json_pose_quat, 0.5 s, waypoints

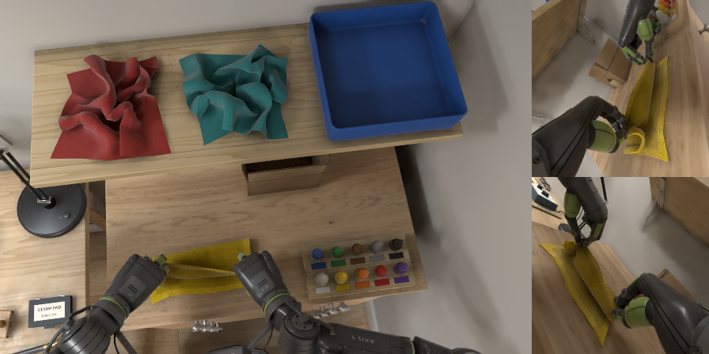R 412 -144 50, 35 5 -93, 86 38 35, 0, tips 15 38 125, 26 49 125, 7 51 127, -10 43 56, -22 42 51. L 447 44 59, 38 -3 -92, -53 81 -25, 0, tips 19 -44 122, 24 -59 126, 7 -53 124, -11 -43 56, -22 -42 51. Base. Camera 277 -144 1044, 31 -8 -95, -22 -98 1
{"right": {"position": [0.412, -0.144, 0.050], "rotation": [0.135, 0.543, 0.820, 0.122], "gripper": 0.000, "thumb": [0.015, 0.038, 0.125], "index": [0.026, 0.049, 0.125], "middle": [0.007, 0.051, 0.127], "ring": [-0.010, 0.043, 0.056], "little": [-0.022, 0.042, 0.051]}, "left": {"position": [0.447, 0.044, 0.059], "rotation": [0.180, -0.297, 0.935, -0.076], "gripper": 0.000, "thumb": [0.019, -0.044, 0.122], "index": [0.024, -0.059, 0.126], "middle": [0.007, -0.053, 0.124], "ring": [-0.011, -0.043, 0.056], "little": [-0.022, -0.042, 0.051]}, "base": [0.000, 0.000, 0.000]}

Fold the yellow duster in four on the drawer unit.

{"right": {"position": [0.409, -0.145, 0.042], "rotation": [0.133, 0.543, 0.820, 0.120], "thumb": [0.019, 0.072, 0.109], "index": [0.019, 0.032, 0.117], "middle": [0.004, 0.035, 0.117]}, "left": {"position": [0.444, 0.045, 0.051], "rotation": [0.181, -0.298, 0.934, -0.075], "thumb": [0.019, -0.066, 0.111], "index": [0.021, -0.043, 0.119], "middle": [0.005, -0.043, 0.118], "little": [-0.021, -0.041, 0.051]}}
